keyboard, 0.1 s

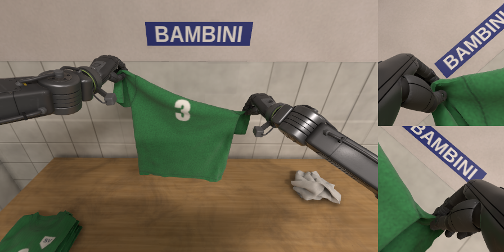R 188 256 534, -17 70 69, -17 -71 68, 0, tips 14 37 105, 19 45 106, 3 39 106, -11 38 102, -23 40 92. L -191 144 534, 18 57 80, -17 82 -54, 0, tips 11 -44 100, 15 -50 105, 2 -46 104, -11 -42 102, -23 -44 92. Base. Head 0 30. Camera 1511, 0 50 86, 100 0 0

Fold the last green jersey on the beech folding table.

-
